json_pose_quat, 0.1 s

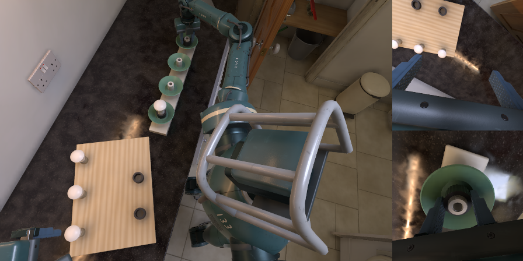R 112 -776 81, -1 -1 -100, -99 -15 2, 41. L 446 102 476, 0 0 -100, 0 100 0, 110. Base. Camera 227 49 903, -11 -38 -92, -99 12 7
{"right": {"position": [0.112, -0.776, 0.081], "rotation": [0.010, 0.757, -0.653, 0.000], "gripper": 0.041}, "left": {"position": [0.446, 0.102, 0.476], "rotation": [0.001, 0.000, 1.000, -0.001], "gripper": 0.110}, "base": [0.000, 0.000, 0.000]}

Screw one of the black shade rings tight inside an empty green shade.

{"right": {"position": [0.113, -0.776, 0.081], "rotation": [0.013, 0.569, -0.822, 0.002], "gripper": 0.036}, "left": {"position": [0.447, 0.102, 0.476]}}
